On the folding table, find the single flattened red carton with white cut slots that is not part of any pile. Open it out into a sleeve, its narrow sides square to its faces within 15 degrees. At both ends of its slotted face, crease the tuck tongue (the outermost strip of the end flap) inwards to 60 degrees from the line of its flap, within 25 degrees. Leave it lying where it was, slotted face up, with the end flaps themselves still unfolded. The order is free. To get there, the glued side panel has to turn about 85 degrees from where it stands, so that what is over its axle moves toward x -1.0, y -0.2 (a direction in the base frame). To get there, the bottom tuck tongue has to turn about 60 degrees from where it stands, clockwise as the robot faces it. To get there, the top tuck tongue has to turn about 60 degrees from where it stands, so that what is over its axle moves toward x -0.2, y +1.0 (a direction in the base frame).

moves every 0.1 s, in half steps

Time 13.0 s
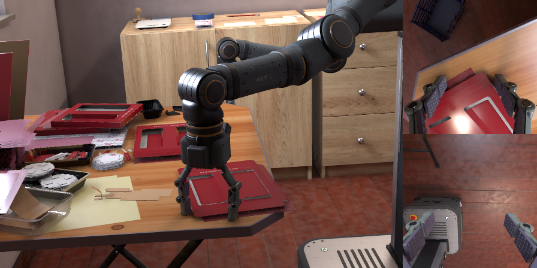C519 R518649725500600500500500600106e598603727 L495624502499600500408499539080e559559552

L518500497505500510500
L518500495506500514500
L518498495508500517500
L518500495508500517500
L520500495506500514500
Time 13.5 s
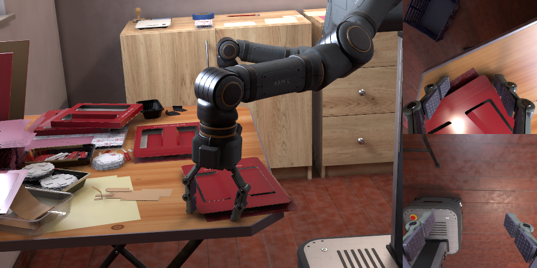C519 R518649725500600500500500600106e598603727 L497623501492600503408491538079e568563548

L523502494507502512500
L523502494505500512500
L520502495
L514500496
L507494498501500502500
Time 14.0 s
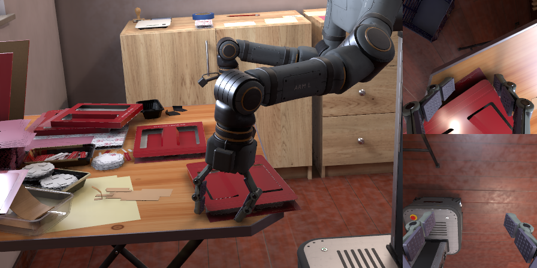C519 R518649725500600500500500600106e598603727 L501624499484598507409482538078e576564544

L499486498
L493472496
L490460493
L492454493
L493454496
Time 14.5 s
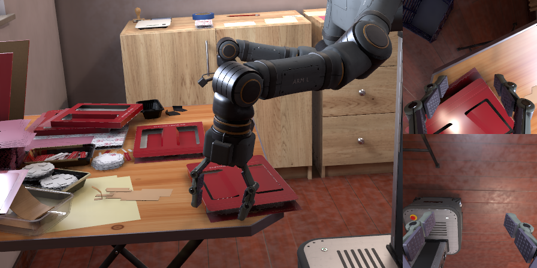C519 R517649724500600500500500600106e598603727 L500619498483598507409482538079e574562544

L498466499
hold
L501490502
hold
hold
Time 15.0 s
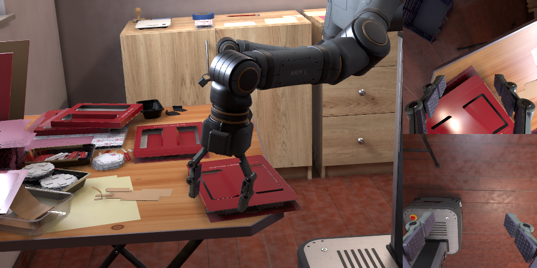C519 R518649725500600500500500600106e598603727 L499615497483598507409482538080e573561543

hold
L508496507498518499462
L518492511498538499500
L526492518496560499500
L531490522497574497500
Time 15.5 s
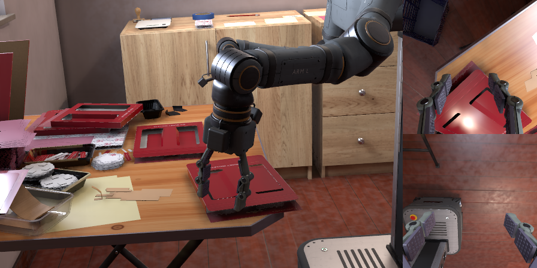C519 R517649725500600500500500600106e598603727 L501614499485599509419483557056e575561543

L537494523495582496500
L537496523495584496500
L537500523495584496500
L537502523495582494500
L531504522497570495500
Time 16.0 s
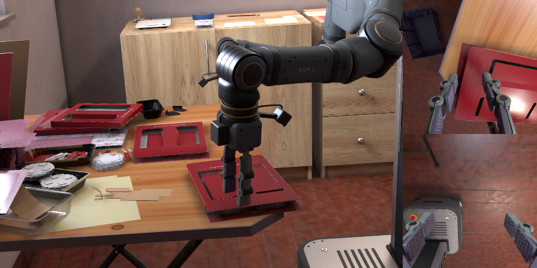C519 R518649725500600500500500600106e598603727 L508614503494599511464488593042e580562541

L524504517497554497500
L514502510498534499500
L509500505500516500500
hold
hold
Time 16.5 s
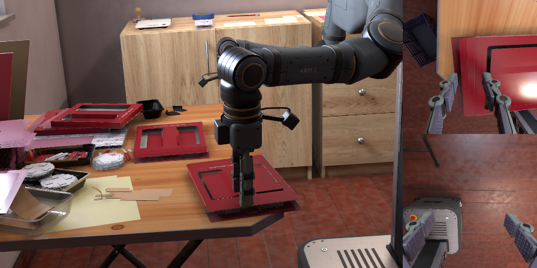C519 R517649725500600500500500600106e598603727 L511615505497599511483488598042e582562540

hold
L499508504
L498518506501500498500
L500526506
L505524506
L505516504
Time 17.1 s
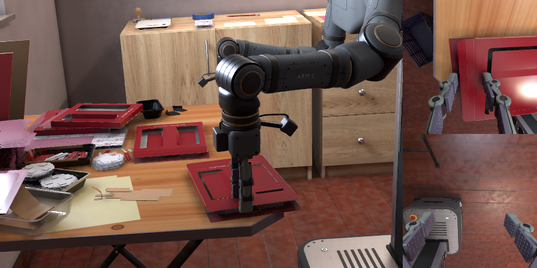C519 R517649725500600500500500600106e598603727 L510619505498599512483488598042e580564542

hold
L506506502498500499500
hold
L506506500
hold
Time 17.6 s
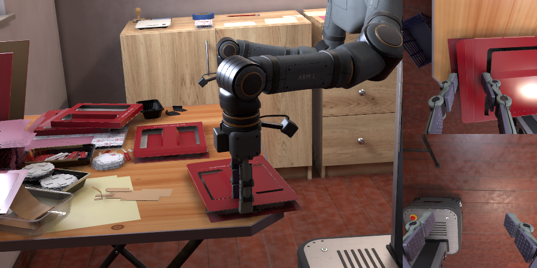C519 R518649725500600500500500600106e598603727 L510619505498599512483488598042e581564541

L506506502501500498491
L505506504
L505506504506500500500
L506506502512500501500
L508510500518500501500
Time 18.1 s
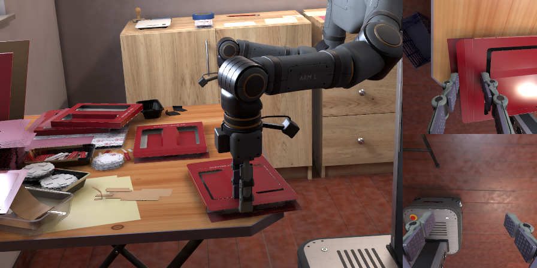C519 R518649725500600500500500600106e598603727 L510619505497599516483483597036e580563541

L508512500522500502496
L508510500518500501500
hold
hold
hold
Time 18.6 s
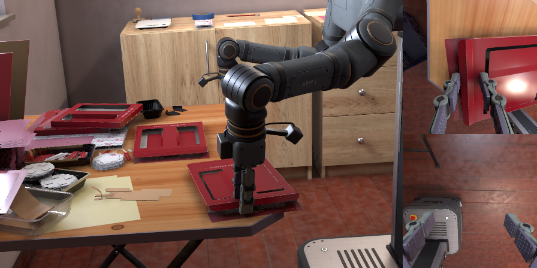C519 R518649725500600500500500600106e598603727 L511620505495596527483473595033e576562542

hold
hold
hold
L502498501500500500500
hold
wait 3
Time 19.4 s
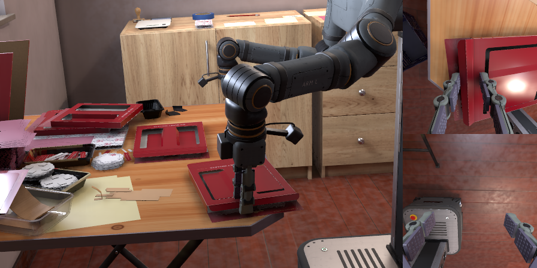C519 R518649725500600500500500600106e598603727 L511619505495596527483472595032e576561542

L505494497492500498510
L508488494486500498500
L509480484478500496500
L509476478474500497500
L508482473470500495500
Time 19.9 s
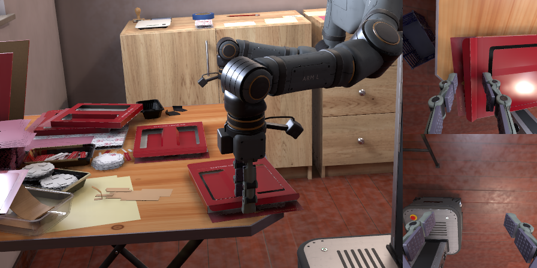C519 R518649725500600500500500600106e598603727 L512617503497598518483482597042e579562541

L506494479468500495500
L504504487474500495500
L504508495482500497500
L502506501
hold
